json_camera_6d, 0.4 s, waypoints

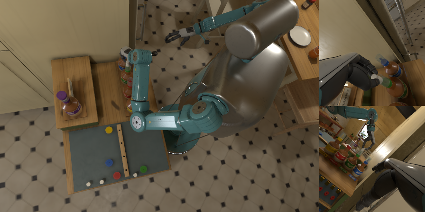R 91 -380 1179, -59 34 73, -78 0 -63, 96, tips 15 -12 123, 21 106 124, 4 106 125. L -168 -238 1044, -17 30 94, 67 73 -11, 13, tips 16 -30 124, 24 -56 125, 6 -60 125. Base. Camera 1194, 15 -30 -94
{"right": {"position": [0.091, -0.380, 1.179], "rotation": [0.215, 0.939, -0.268, -0.777, -0.003, -0.630], "gripper": 0.096, "thumb": [0.015, -0.012, 0.123], "index": [0.021, 0.106, 0.124], "middle": [0.004, 0.106, 0.125]}, "left": {"position": [-0.168, -0.238, 1.044], "rotation": [0.721, -0.611, 0.328, 0.671, 0.733, -0.109], "gripper": 0.013, "thumb": [0.016, -0.030, 0.124], "index": [0.024, -0.056, 0.125], "middle": [0.006, -0.060, 0.125]}, "base": [0.000, 0.000, 0.000]}

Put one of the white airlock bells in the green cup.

{"right": {"position": [0.091, -0.380, 1.179], "rotation": [0.215, 0.939, -0.269, -0.777, -0.003, -0.630], "gripper": 0.096, "thumb": [0.015, -0.012, 0.123], "index": [0.021, 0.106, 0.124], "middle": [0.004, 0.106, 0.125]}, "left": {"position": [-0.169, -0.235, 1.054], "rotation": [0.720, -0.609, 0.332, 0.670, 0.735, -0.103], "gripper": 0.000, "thumb": [0.016, -0.041, 0.121], "index": [0.023, -0.051, 0.123], "middle": [0.006, -0.054, 0.123]}, "base": [0.000, 0.000, 0.000]}
